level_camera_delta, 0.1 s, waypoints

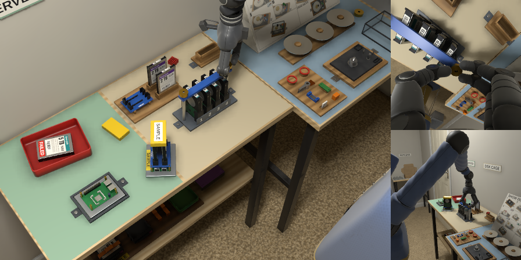R 97 1041 1039, 0 100 1, 27 -1 96, 14, tips 0 -20 159, 15 16 160, -15 16 160. Camera 1170, 0 79 61, 100 0 0

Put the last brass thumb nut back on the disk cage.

R499501500500529500486t500509497i500490494m500490495
